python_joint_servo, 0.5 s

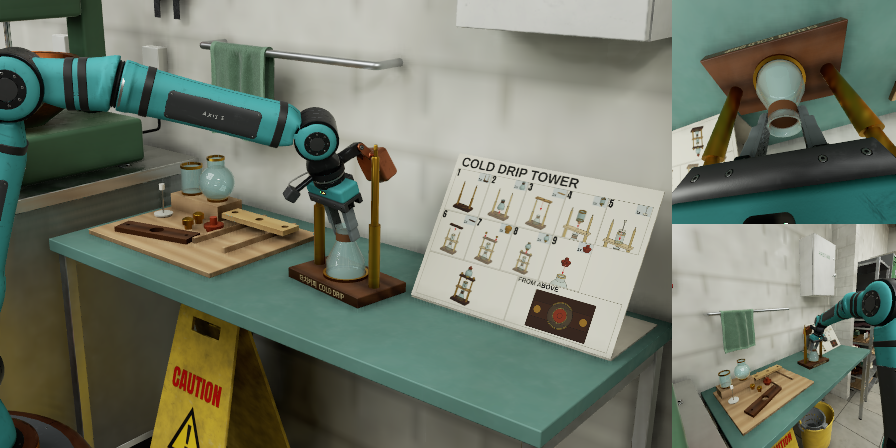R joints 28 11 95 12 57 -37, 755 -322 895, 34 2 -94, -6 100 0, 39. Camera -262 -1679 1466, 56 77 -31, 81 -59 0
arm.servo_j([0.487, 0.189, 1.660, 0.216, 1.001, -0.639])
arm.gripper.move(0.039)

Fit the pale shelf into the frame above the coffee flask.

arm.servo_j([0.488, 0.188, 1.648, 0.215, 1.014, -0.636])
arm.gripper.move(0.056)
